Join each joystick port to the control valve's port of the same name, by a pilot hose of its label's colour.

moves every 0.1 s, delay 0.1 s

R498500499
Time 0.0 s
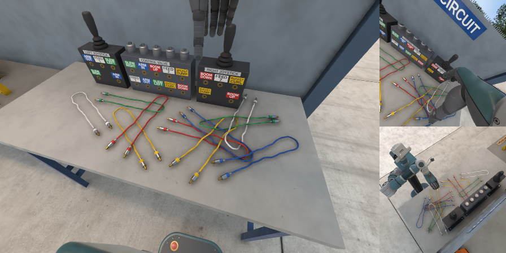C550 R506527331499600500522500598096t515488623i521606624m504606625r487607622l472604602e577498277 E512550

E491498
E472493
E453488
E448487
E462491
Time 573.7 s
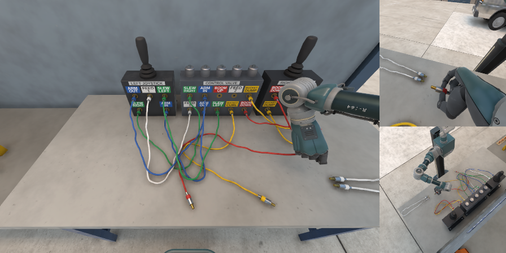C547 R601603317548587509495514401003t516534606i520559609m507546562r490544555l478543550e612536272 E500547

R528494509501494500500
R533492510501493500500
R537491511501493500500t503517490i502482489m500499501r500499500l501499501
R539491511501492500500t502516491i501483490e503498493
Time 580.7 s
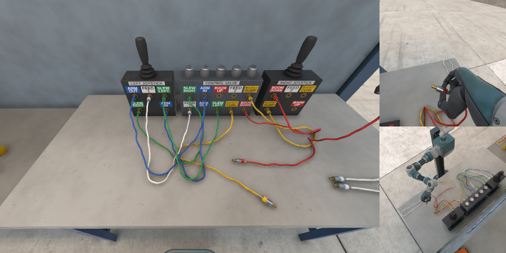C547 R635562337515587547580517442001t515536606i519559609m507545562r490544556l478542551e621539250 E500547

R452511517501484502500
R454514518501483502500e497495508
R456518520501482503500e497495508
R463523523501481504500
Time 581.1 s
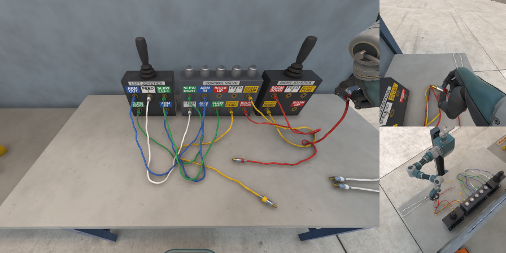C547 R615567345502586550591519463001t515536606i519559609m507545562r490544556l478542551e620537254 E500547

R472528526501480505500
R493534527501483506500
R513537526501486507500
R528539523501489507500
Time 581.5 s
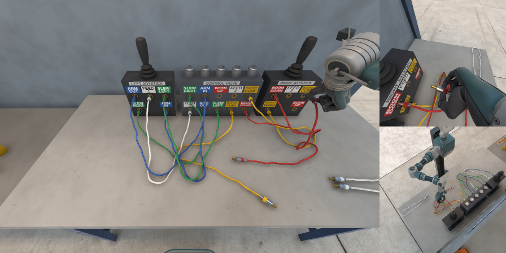C547 R606580356483585549596526487001t515536606i519559609m507545562r490544556l478542551e619538258 E500547

R534538519501491507500
R537538517501494506500
R536538517501496505500
R529540519501498503500e494504517
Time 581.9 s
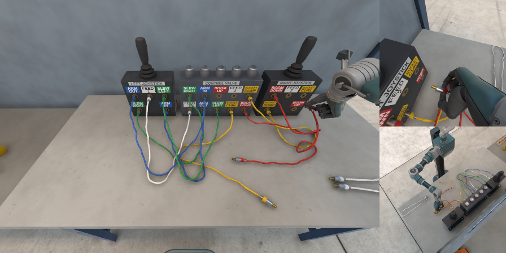C547 R619597365469583547593536499001t515536606i519559609m507545562r490544556l478542551e619543259 E500547

R521540519
R509536518
R501531515
R497522510
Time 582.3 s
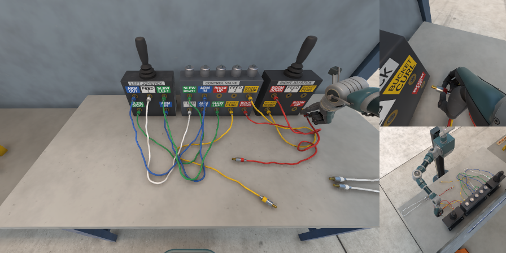C547 R626613373466582546593538500001t515536606i519559609m507545562r490544556l478542551e616545267 E500547

R496514505t506527479
R497506502t506524483i506474479r500500499
Rt505521486i505477483m500501498r500501498l500501499
Rt504517490i504481487l500501498
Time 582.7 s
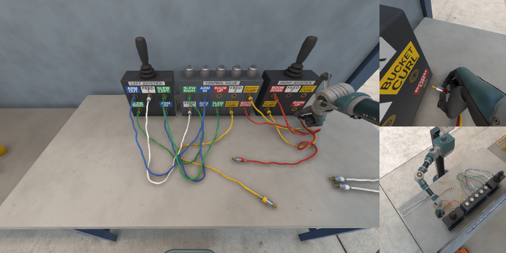C547 R625618376467582547593537500002t516535606i518559609m507545562r490544556l478542551e614547272 E500547

Rt502514492i503484490l500501499
Rm500500501
Rr500500501l501500501
R500499499
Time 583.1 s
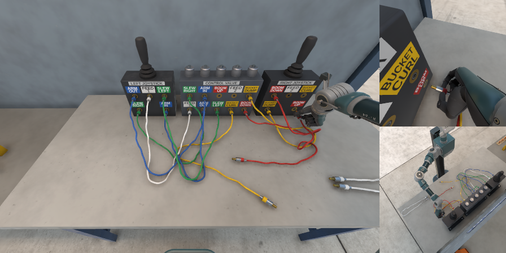C547 R625618376467582547593537500003t517534606i520559609m507546561r490544554l477543549e614547272 E500547

R500498499
R500498499
hold
hold
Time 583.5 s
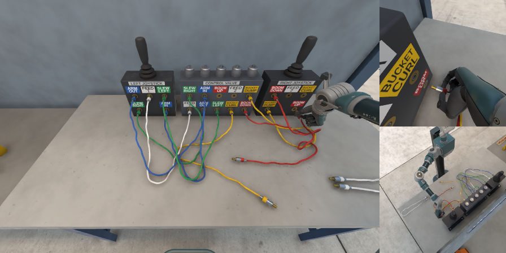C547 R625618376467582547593537500003t517534606i520558609m507546562r490544555l478543550e614547272 E500547

hold
R499501502498501500500
R499502506495502500500
R498501507495502500500
R498500506
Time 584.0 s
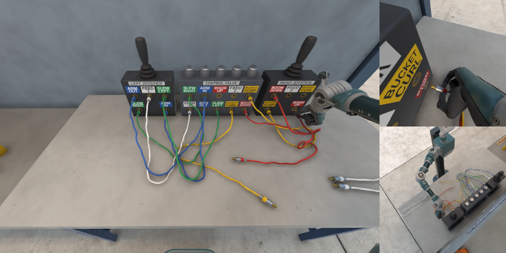C547 R625619377468584544593537497003t516534606i520558609m507546562r490544555l478543550e612547275 E500547

R499499504
R499499504500500500500
R499499504
R499499503
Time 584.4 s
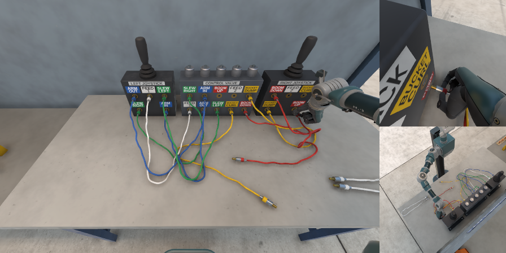C547 R625619380468584543593538496003t516534606i520558609m507546562r490544555l478543550e610547279 E500547

R499499501
hold
hold
hold
R498497501500499500500
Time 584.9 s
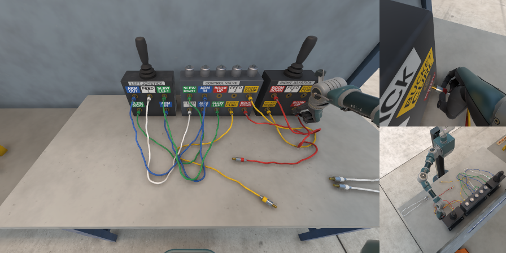C547 R625619381468585543593538496003t516534606i520558609m507546562r490544555l478543550e609548280 E500547

R497495502501497500500
R497494502502496499500t503516491i502483489m500499501r500499500l500499501
R497494502t504519489i503481486
R496495504501498500500t504522487i504478484
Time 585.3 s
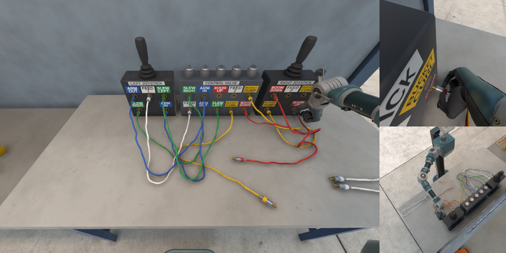C547 R625618381467584542593537499003t516534606i519559609m507546562r490544556l478542550e609547280 E500547

R495496507t505524484i506476481
R493496511t505526482i507474479
R490495514t505529479i507472476
R489494515
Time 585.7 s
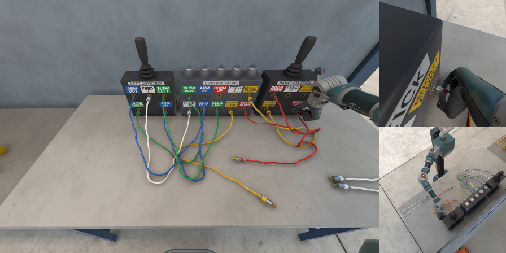C547 R624618383466584542593537500002t516535606i518559609m507545563r490543556l478542551e608548282 E500547

R488493516
R488494516
R489495515
R490494512t508523482
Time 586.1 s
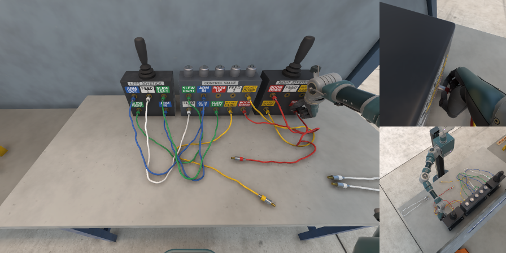C547 R623617386467585542593537499000t514539605i517563609m507545563r490543556l478542551e605548286 E500547

R492494511
R494495507
R495496503
R495496503
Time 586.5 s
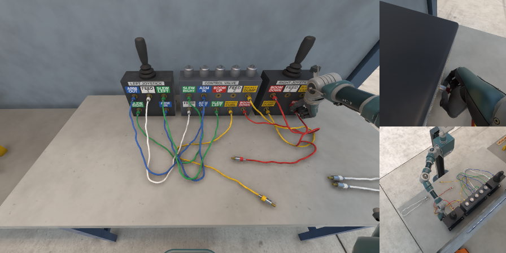C547 R623618386467584542593537499000t512540604i517564608m507545563r490543556l478542551e605548286 E500547

hold
hold
R496497501t505513492i504481491
R499498497t499500500i500499500
R499498497t500499500i500501500
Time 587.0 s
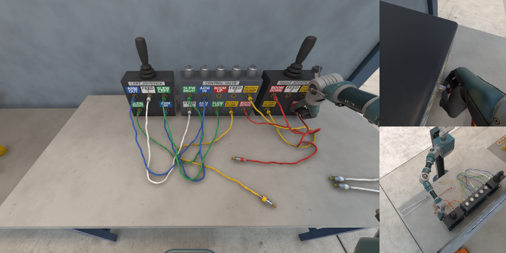C547 R624618385466584542593537499000t513540605i518563608m507545563r490543556l478542551e606548284 E500547

R498498497t500499499i500502500
R497494497t500498500i500501500
R497488496t500497500i500501500
R497477493t501491502i500503499m500499504r500498504l501498502
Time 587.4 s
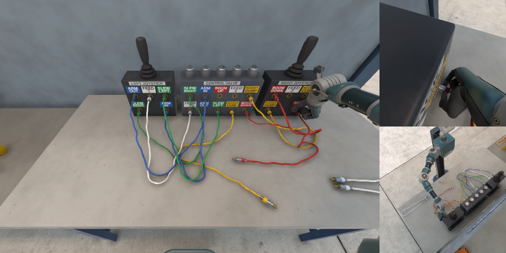C547 R624617384466584542593537501003t513538604i517567609m507545563r490543556l478542551e607548282 E500547

R496468489t503491503i500501498m500499506r500499504l501498503
R492459483t503493501i500500498m500500506r500498507l501498505e509483482
R488454477500498499500t503497500i500498499m500500506e512483476
R481453471500493498500i500497500m500500505r500500504e515487468
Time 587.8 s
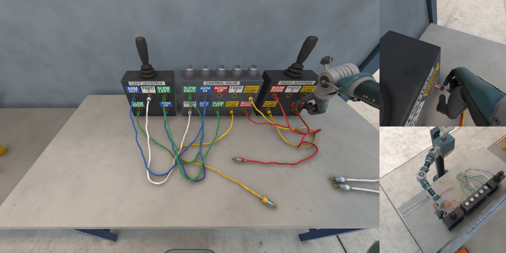C547 R623605380466584542593537501012t515529607i517569608m507544568r490541560l478539554e611542276 E500547

R475457466500487497500m500499504r500500502l500500502e516493464
R468466462501480495500m500500503r500500502
R463477460502475494500l500500502
R461488460503471494500r500500502
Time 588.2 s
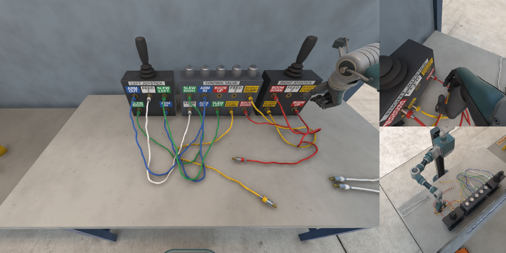C547 R613587367463585537593533517012t517528606i517566608m507543573r490541564l478539557e618539261 E500547

R460495462504469494500r500499501l501500502
R460502463505468494500
R460507465506468494500
R460513466506468495500
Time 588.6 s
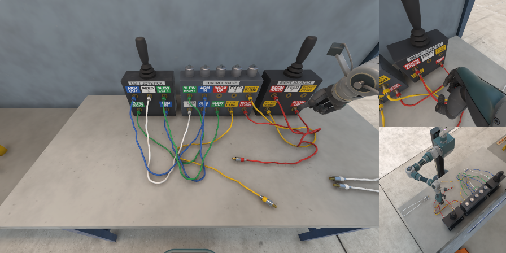C547 R597584351458587525580522556012t517528606i517566608m507544574r490540566l479539559e623547246 E500547

R459517466507469496500
R459522467507470497500
R459525468507471498500
R459531470506474499500e498517477
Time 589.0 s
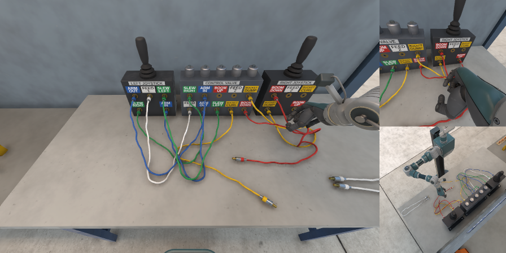C547 R580591337456588515548510587012t517528606i517566608m507544574r490540566l479539560e624556233 E500547

R460535472505478500500e499511482
R464536477504486500500e499502491
R471536482502493500500e500495499
R480529490e501494504
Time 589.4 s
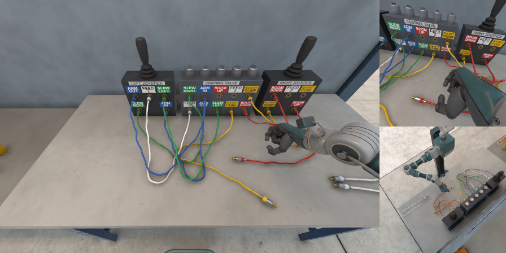C547 R564606326454588507519502598012t517528606i517566608m507544574r490540566l479539560e624560226 E500547

R488521495e501495506
R495510499
hold
R499499499500500500500
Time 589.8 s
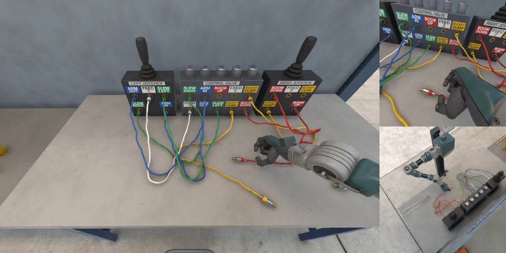C547 R559615323453588507517502599012t517528606i517566608m507544574r490540566l479539560e624558229 E500547

hold
R497500500
R492503501
R485509502500499500500
R479516503500498500500
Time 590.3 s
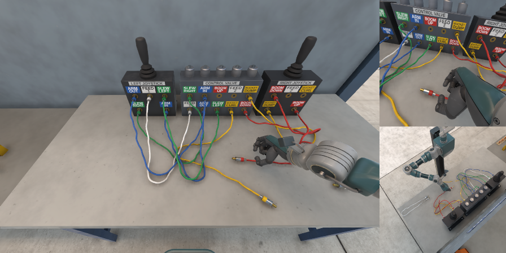C547 R557616323453588507517502599012t517528606i517566608m507544574r490540566l479539560e624557230 E500547

R477523502500497500500
R482523501500497500500
R489521500
R494515499e498503508
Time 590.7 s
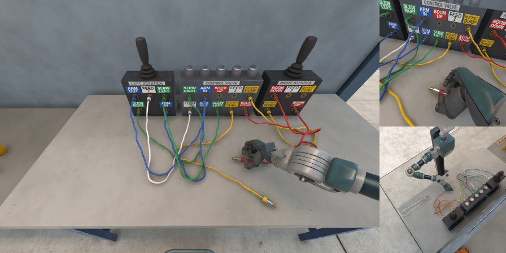C547 R549624324453588504513502599012t517528606i517566608m507544574r490540566l479539560e624555241 E500547

R497509498
R498504499
hold
hold
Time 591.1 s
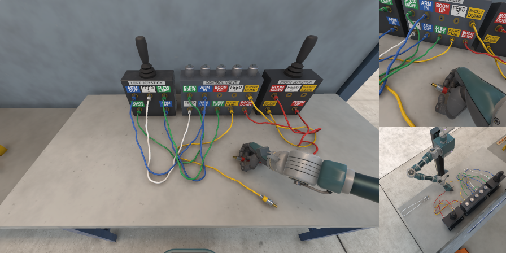C547 R548628324453588505513502599012t517528606i517566607m507544574r490540566l479539560e624555244 E500547

Rm499500501
hold
hold
hold
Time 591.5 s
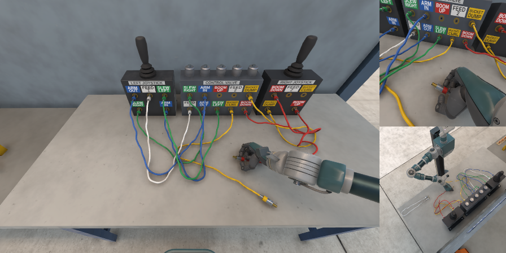C547 R548628325453588505513501599012t517528606i517566607m506544574r490540566l479539560e624555245 E500547

R499499499t501504501i501496501
R498497499
Rt500504500i500495500
Rt500503500i500494500
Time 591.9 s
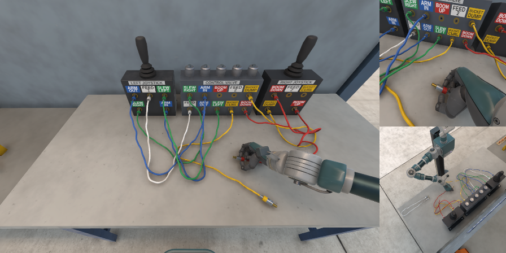C547 R548627324453588505513502599008t517531607i518563608m506544574r490540566l479539560e624555244 E500547

R499499499
Rt500498499i500499499
Rt501510494i502488493m501500498r500501499l500500499
Rt503522487i505479485m501500497r500500497l500500497
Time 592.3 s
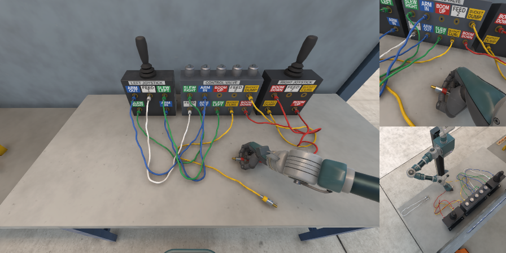C547 R548627324453588504513502599005t517532607i518560609m506544574r490540566l479539560e624555244 E500547

Rt504529481i506474479m500500497
Ri506475480m500500497r500500497
Ri506474480m500500497r500500497l501501497
Rm500500497
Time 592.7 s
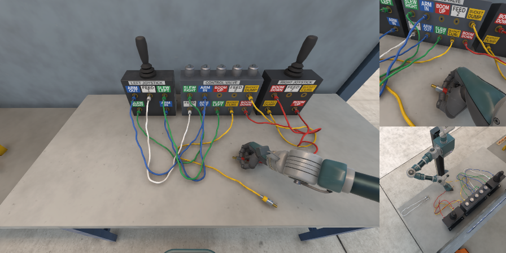C547 R548627324453588504513502599001t518535605i519559607m506544571r490540563l479539557e624555244 E500547

Ri506473479m500500497r500500497
R499497499m500500497r500500497l500500498
R499494499
R499489498m500500497r500501498l500500498
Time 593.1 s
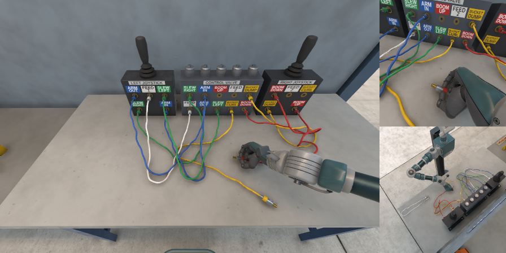C547 R548627324453588504513502599001t518536606i518559608m506544567r491540560l479540554e624555244 E500547

R500484497
R499476499
R498470502m500501498r499501499l500501499
R495466506498506500500
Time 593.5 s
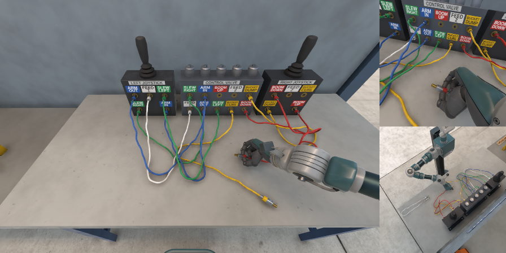C547 R548620324453588505513502599001t518536606i518559608m506544564r491541558l479540552e624555241 E500547

R493464510496515501500
R491465513494522501500i507473478r500501499l500501499
R490467516493527502500
R489471518492530503500
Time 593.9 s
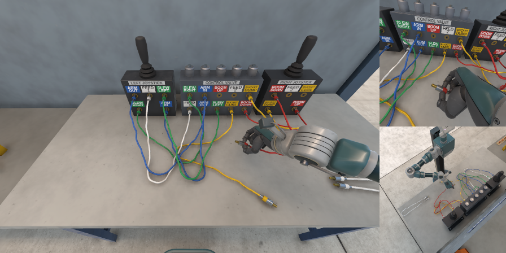C547 R546606328453588509531507595001t518536606i518559608m506545563r490542557l478541551e623552246 E500547

R488475520493531504500
R487482522494532505500
R486490525494532505500
R486495527495532506500
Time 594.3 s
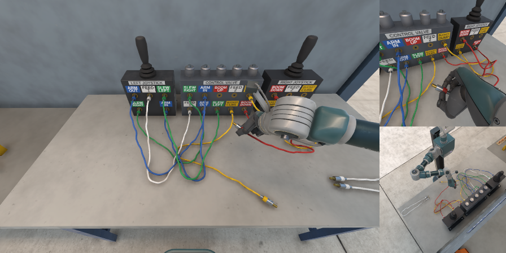C547 R542595337454586521568519571001t518536606i518559608m506545563r490542556l478542551e617543266 E500547

R486497527496532506500
R486498526497533507500
R486498527498532507500
R486499532499528506500
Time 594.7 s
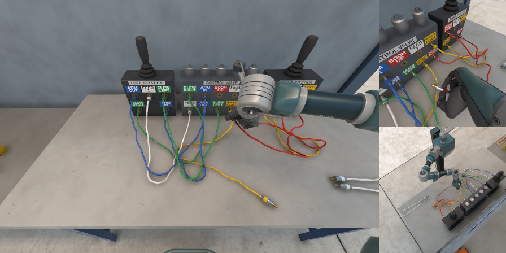C547 R536594349459584535590530532001t518536606i518559608m506545563r490542556l478542551e604539285 E500547

R486500537500522504500
R489503538500513503500
R494508533500506501500
R498510525
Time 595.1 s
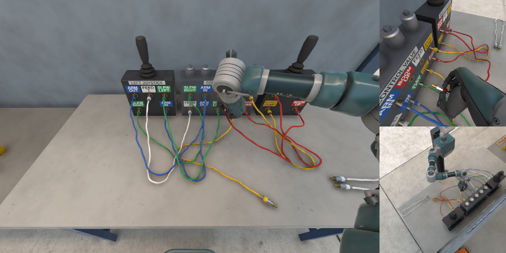C547 R532594364466582546593537502001t518536606i518559608m506545563r490542556l478542551e592539297 E500547

R499508516
R499505508
hold
hold
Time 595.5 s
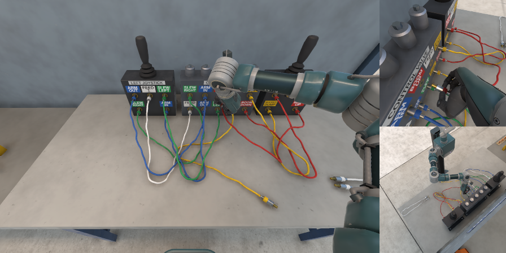C547 R531598373467582547593537500001t518536606i518559608m506545563r490542556l478542551e588541301 E500547

R499499499
R498500503499499500500
R497501506497498500500e495497504
R497501509496498500500
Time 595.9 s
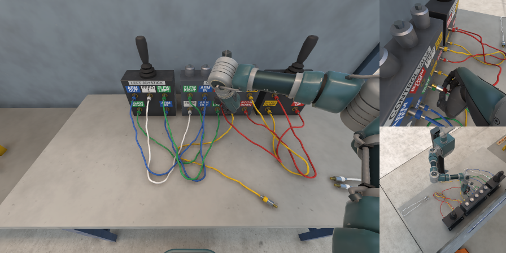C547 R531598374467582546593537501001t518536606i518559608m506545563r490542556l478542551e587541301 E500547

R498501509496499500500
R498501508
R499499507499500500500
R499499505
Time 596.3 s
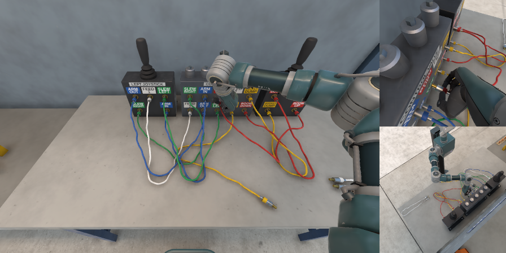C547 R530600377466585541593537500001t518536606i518559608m506545563r490542556l478542551e584542303 E500547

R499499505
R499499504
R499499503
R499499501
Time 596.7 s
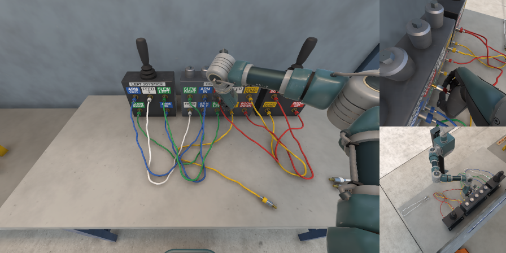C547 R531600380466585541593537500001t518536606i518559608m506545563r490542556l478542551e583542304 E500547

hold
hold
R499498501
R499497502
R499495502
